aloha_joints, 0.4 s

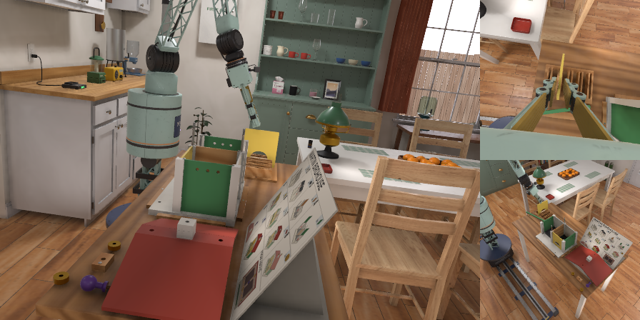R joints 49 31 125 70 20 -115, 568 -455 205, 42 0 -91, -1 -100 -1, 20. Torso joints 163. Base. Camera 594 -2063 496, -4 96 -28, 99 8 11
[0.854, 0.541, 2.187, 1.227, 0.342, -2.001, 0.11, 0.163, 0.000, 0.000, 0.000]

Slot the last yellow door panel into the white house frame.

[0.829, 0.612, 2.178, 1.443, 0.317, -2.206, 0.11, 0.163, 0.000, 0.000, 0.000]
